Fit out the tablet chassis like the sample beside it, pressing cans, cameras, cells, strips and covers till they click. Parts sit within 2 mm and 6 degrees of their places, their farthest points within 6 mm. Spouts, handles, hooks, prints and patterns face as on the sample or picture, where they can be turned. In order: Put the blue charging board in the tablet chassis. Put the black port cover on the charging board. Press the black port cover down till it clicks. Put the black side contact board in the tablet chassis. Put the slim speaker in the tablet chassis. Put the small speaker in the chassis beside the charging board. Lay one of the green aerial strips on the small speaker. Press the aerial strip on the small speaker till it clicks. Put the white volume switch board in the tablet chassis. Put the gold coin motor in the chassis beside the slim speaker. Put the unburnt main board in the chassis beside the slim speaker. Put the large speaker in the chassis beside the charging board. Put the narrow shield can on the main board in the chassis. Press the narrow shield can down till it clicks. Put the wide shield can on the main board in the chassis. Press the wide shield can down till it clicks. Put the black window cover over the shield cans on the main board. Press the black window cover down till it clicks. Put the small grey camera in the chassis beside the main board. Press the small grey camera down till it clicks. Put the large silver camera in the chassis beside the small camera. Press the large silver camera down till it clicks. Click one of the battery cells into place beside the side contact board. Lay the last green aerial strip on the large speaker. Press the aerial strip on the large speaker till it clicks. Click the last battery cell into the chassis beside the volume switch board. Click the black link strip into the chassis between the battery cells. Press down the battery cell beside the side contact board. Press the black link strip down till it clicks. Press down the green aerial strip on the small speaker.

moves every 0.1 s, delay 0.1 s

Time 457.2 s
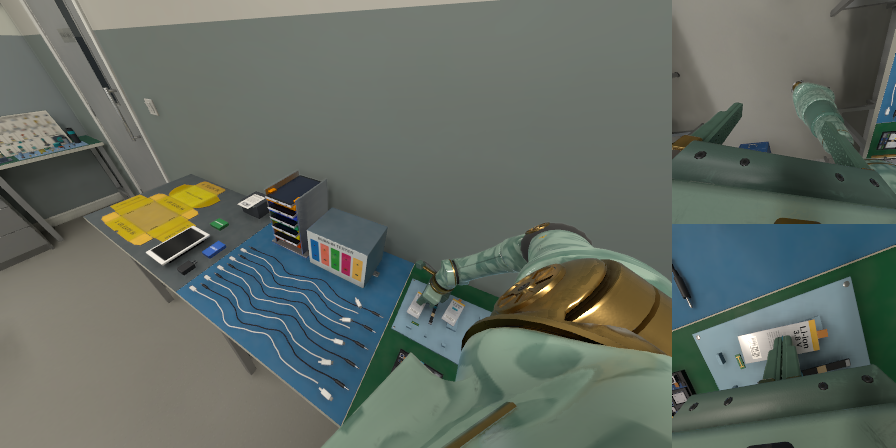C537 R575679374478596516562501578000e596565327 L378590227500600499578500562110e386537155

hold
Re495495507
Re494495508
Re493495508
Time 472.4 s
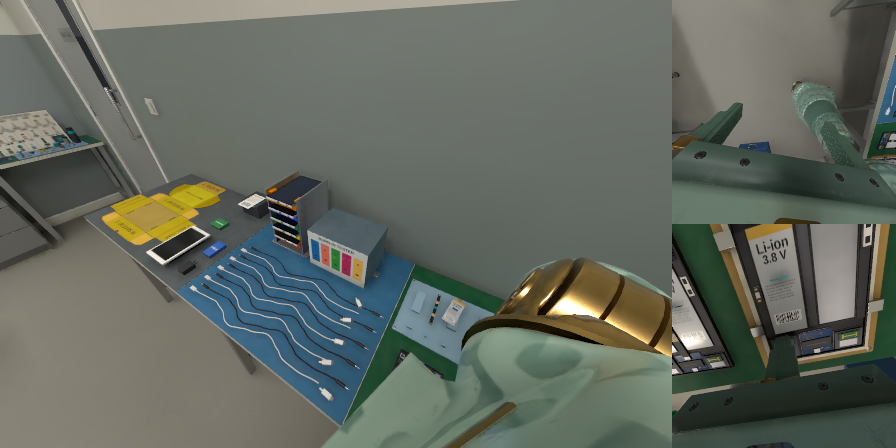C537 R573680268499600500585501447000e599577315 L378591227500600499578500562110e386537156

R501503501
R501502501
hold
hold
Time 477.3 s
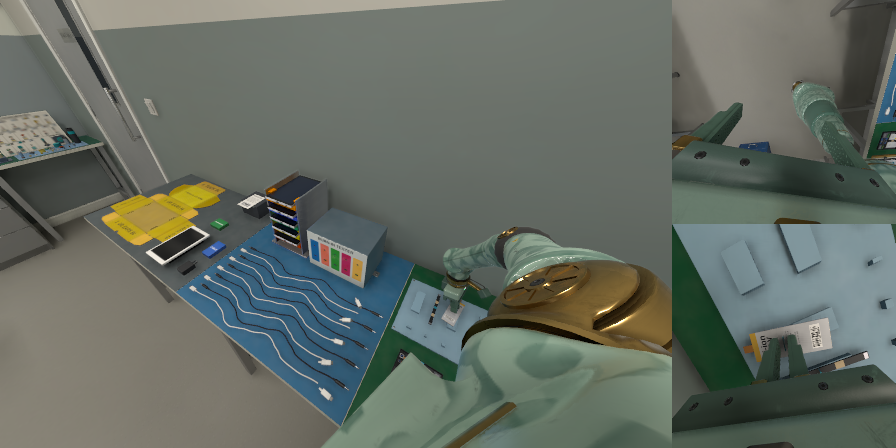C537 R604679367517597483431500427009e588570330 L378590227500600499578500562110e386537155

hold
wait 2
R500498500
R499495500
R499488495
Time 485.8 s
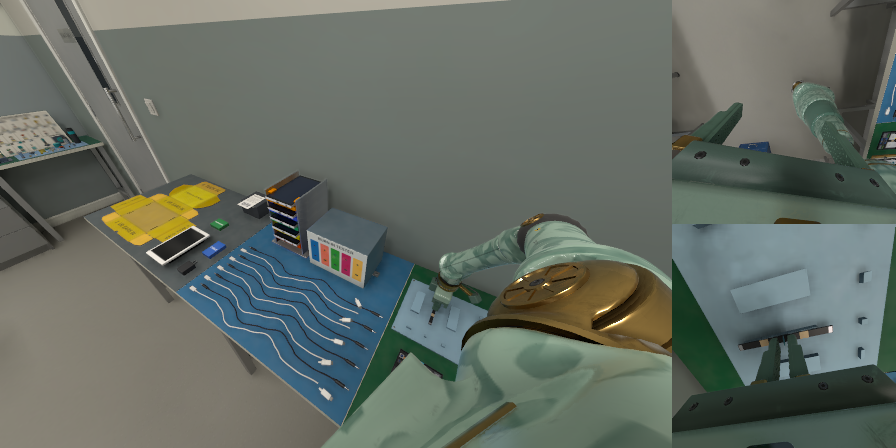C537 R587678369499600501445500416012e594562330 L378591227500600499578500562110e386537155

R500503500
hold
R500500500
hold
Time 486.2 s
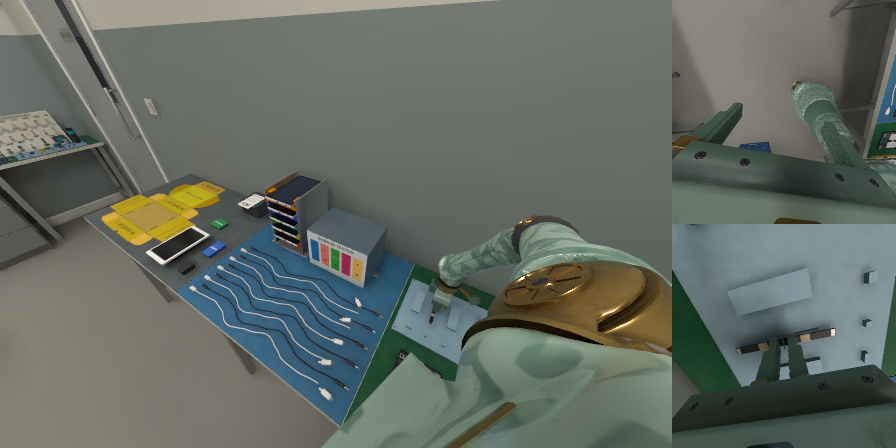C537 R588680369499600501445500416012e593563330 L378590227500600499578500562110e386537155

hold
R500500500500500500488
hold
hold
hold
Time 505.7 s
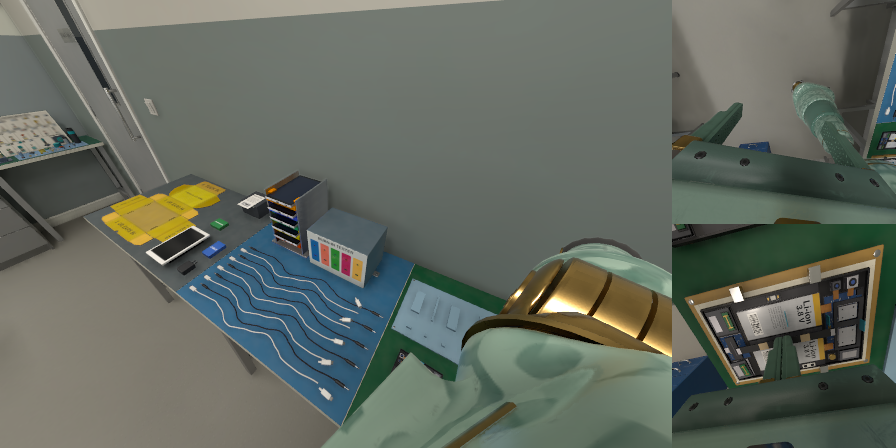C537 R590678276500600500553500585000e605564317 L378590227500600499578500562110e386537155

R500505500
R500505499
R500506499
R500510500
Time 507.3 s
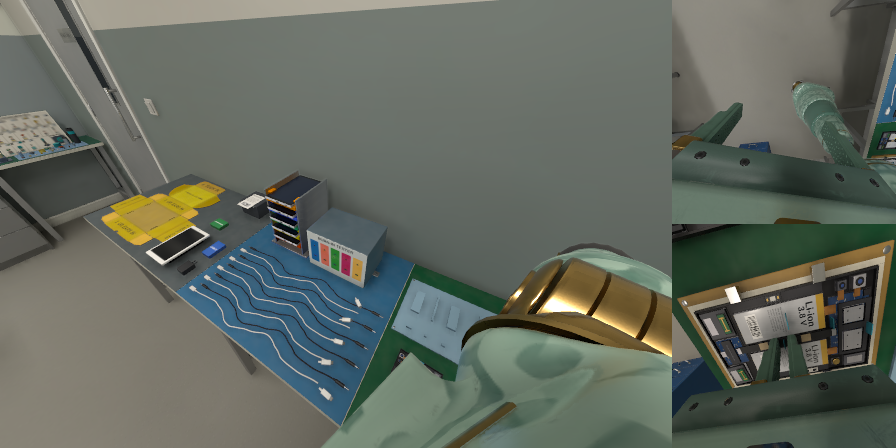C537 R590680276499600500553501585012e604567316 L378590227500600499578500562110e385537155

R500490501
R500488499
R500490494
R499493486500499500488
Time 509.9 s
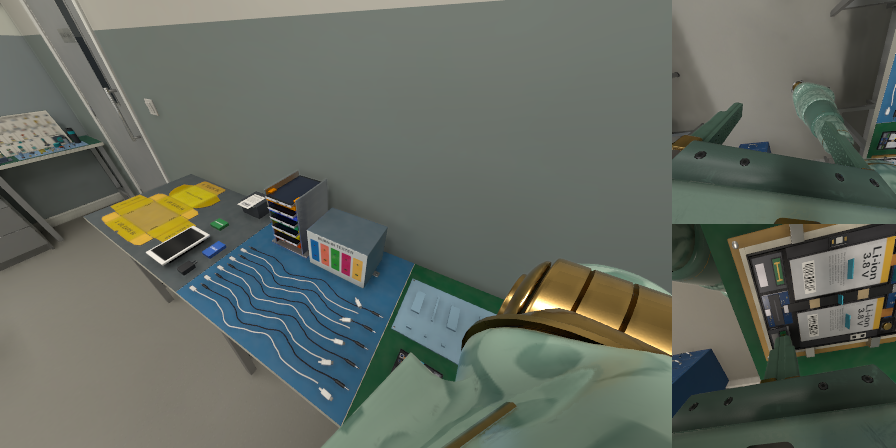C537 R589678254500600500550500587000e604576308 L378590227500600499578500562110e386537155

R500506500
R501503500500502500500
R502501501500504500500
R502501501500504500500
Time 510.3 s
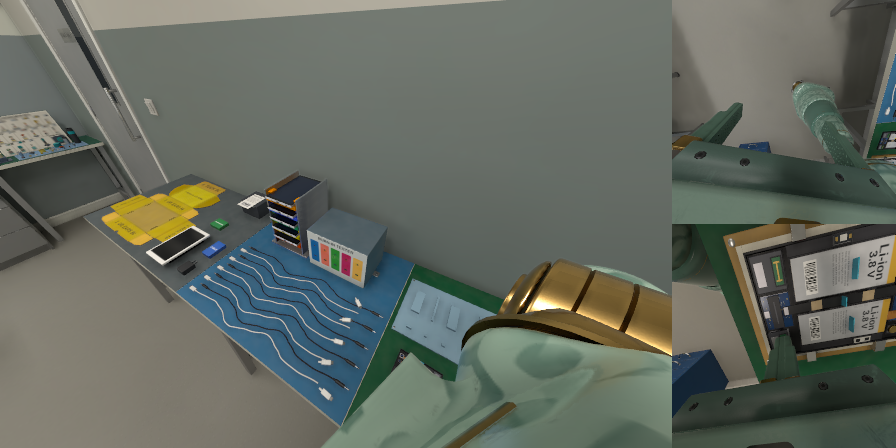C537 R589680255500600500551500586000e604578307 L378590227500600499578500562110e386537155

R502501501500504500500
R502500500
R501498500500500499500
R501493500
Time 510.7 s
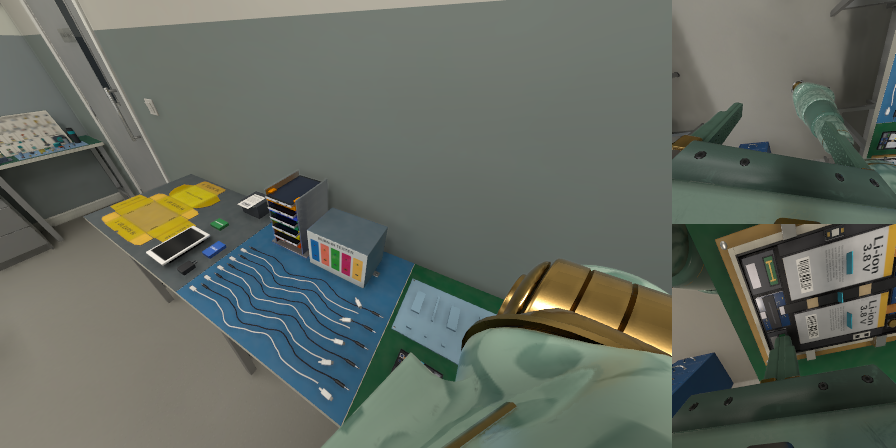C537 R590680255500600500555500584000e604577307 L378590227500600499578500562110e386537155

R500487500500501500540
R500487500500501500540
R500490500500500500540
R500494500500500500511
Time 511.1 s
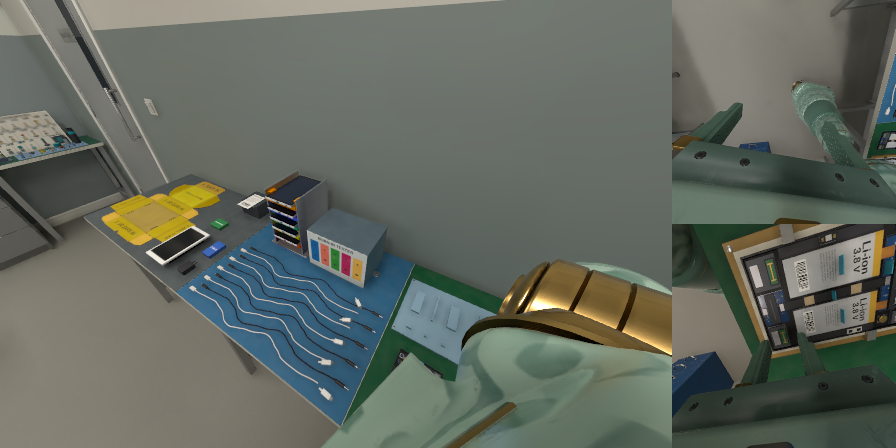C537 R590676255500600500555500584046e605575308 L378590227500600499578500562110e386537155

hold
hold
hold
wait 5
R500499501500495500500
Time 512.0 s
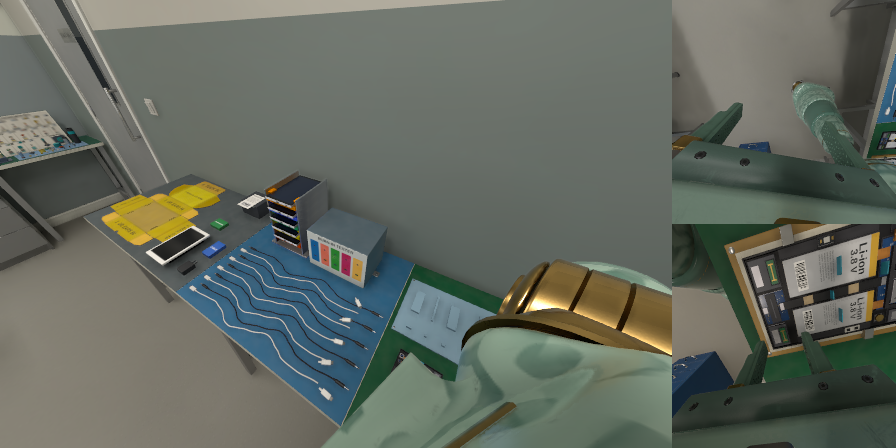C537 R590674255500600500555500584048e606574308 L378590227500600499578500562110e386537155

R498498502500488500540
R496496504500478500540
R495495506500470500540
R493494508500463500526
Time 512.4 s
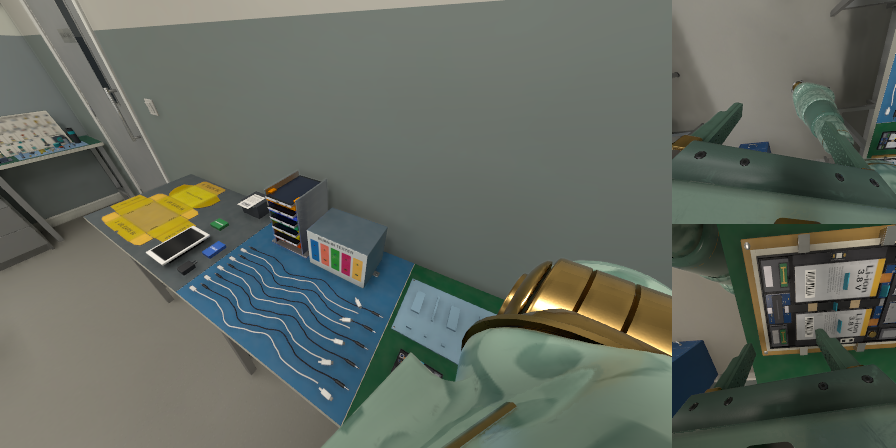C537 R589673256500600500535500594093e605573310 L378590227500600499578500562110e386537155

R492494509500459500500
R492493508500457500500e492499513
R493493508500457500500
R492493508500457500500
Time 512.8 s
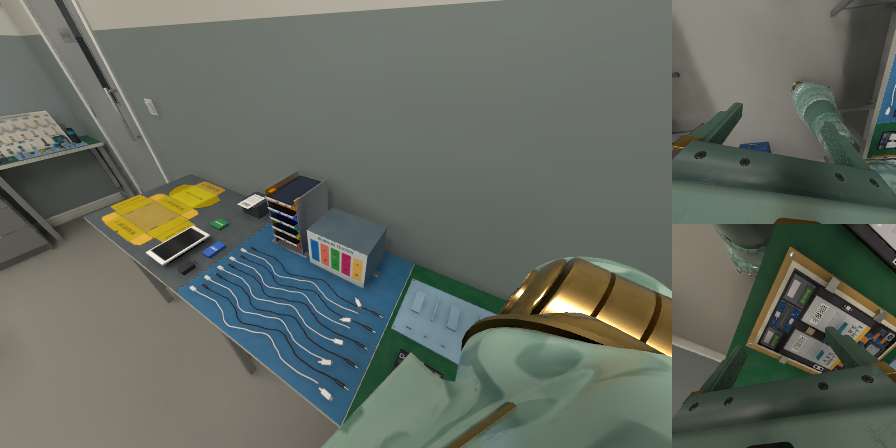C537 R586671259500600500476500597110e603573314 L378590227500600499578500562110e386537155

R493493508500458500500e500493506
R493494508500463500500
R495495505499469500500
R496497504500478500500
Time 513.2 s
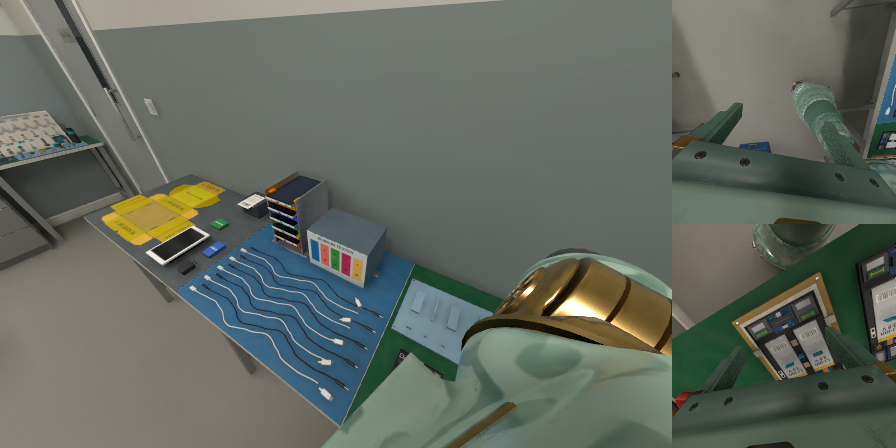C537 R582668262500600500428500569110e602571317 L378590227500600499578500562110e386537155

R498498502500488500500
R499499501500495500500
hold
hold
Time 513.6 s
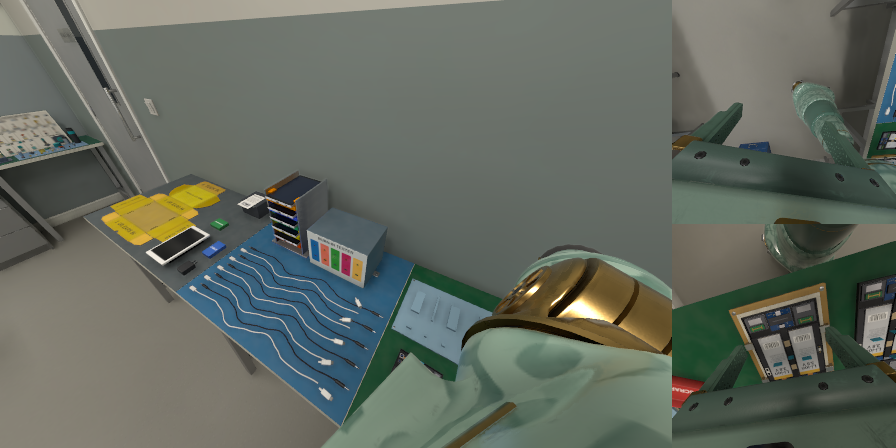C537 R582667263500600500417500556110e601570318 L378590227500600499578500562110e386537155

hold
hold
hold
R500500500
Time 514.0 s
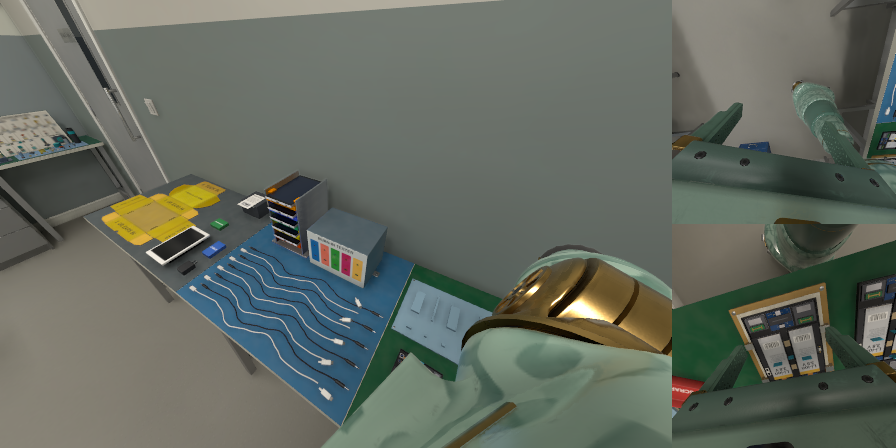C537 R582667263500600500417500556110e601570318 L378590227500600499578500562110e386537155

hold
hold
hold
hold
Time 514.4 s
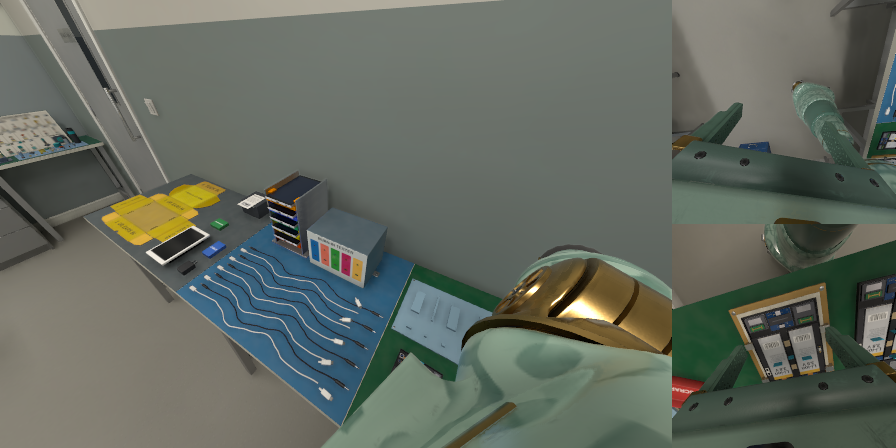C537 R582667263500600500417500556110e601570318 L378590227500600499578500562110e386537155

done
